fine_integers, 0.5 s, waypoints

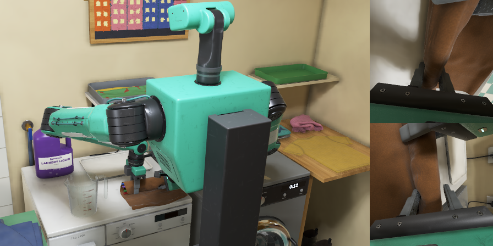R 486 -70 39, 81 13 -58, 58 -1 81, 51. L 500 41 16, 1 4 -100, -100 3 -1, 28. Base. Camera -1005 691 991, 80 -47 -38, -49 -87 5
48577,-7031,3852,16334,17288,9770,5088,49966,4068,1629,-21695,22254,264,2810,0,0,0

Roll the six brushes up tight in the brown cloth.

47633,-6971,4780,17529,18340,8647,6770,50044,4064,1653,-21787,22212,202,2661,-9,-6,1
